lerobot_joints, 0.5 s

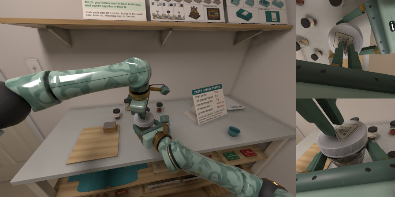R joints 47 30 -58 124 151 69 37, 550 -37 168, 90 39 -17, 40 -92 0, 84. L joints 112 8 -89 84 119 -103 2, 538 -32 230, 31 -9 -95, -91 27 -32, 12. Torso joints 304. Base. Camera 170 -11 507, 87 -10 -48, -12 -99 0
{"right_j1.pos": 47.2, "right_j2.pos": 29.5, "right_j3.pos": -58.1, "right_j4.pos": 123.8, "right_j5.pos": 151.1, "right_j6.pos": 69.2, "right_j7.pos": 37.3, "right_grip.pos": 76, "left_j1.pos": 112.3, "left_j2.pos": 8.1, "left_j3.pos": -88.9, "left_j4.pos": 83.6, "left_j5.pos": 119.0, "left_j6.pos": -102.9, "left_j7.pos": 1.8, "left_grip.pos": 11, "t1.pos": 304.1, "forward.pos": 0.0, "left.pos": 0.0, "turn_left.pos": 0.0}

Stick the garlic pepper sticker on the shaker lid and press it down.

{"right_j1.pos": 47.2, "right_j2.pos": 29.5, "right_j3.pos": -58.1, "right_j4.pos": 123.8, "right_j5.pos": 151.0, "right_j6.pos": 69.2, "right_j7.pos": 37.3, "right_grip.pos": 67, "left_j1.pos": 114.5, "left_j2.pos": 9.6, "left_j3.pos": -88.8, "left_j4.pos": 87.3, "left_j5.pos": 121.5, "left_j6.pos": -103.8, "left_j7.pos": 4.4, "left_grip.pos": 34, "t1.pos": 304.2, "forward.pos": 0.0, "left.pos": 0.0, "turn_left.pos": 0.0}
